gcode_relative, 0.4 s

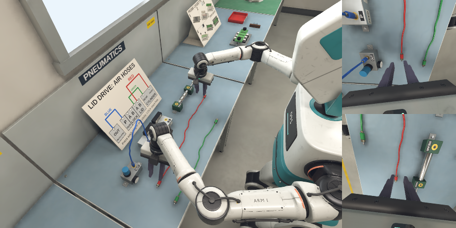R 535 -348 81, 0 -21 -98, 98 -17 4, 34. L 593 216 78, 9 23 -97, -100 1 -9, 34. Base. Camera 343 557 932, 27 -61 -75, -94 -33 -7

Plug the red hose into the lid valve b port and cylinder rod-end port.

T1 G91 G1 X-13.7 Y-34.3 Z-12.9 A-7.4 B3.1 C1.8 S33.6
T2 G91 G1 X-7.0 Y-0.8 Z-9.4 A7.0 B4.2 C-4.3 S33.6
